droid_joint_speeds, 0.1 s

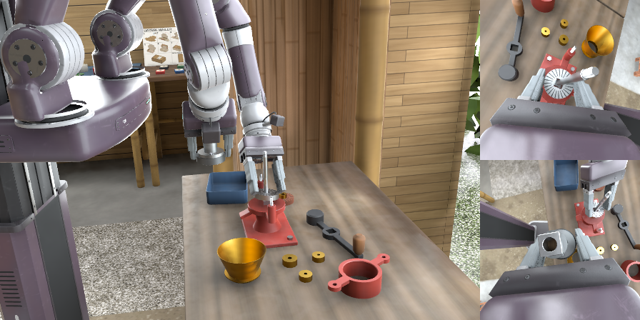R joints 1 14 36 118 63 39 19, 308 -67 246, -12 56 -82, 98 19 -1, 58. L joints 0 31 67 72 93 39 26, 416 51 109, 17 -63 -76, -91 -40 13, 56. Torso joints 838. Base. Camera 453 -956 552, -9 93 -35, 100 8 -5

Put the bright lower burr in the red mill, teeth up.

[0.00, 0.00, 0.00, 0.00, 0.00, 0.00, 0.00, 0.50, 0.00, 0.04, 0.00, -0.04, 0.01, 0.00, -0.01, 0.50, 0.000, 0.000, 0.000, 0.00]
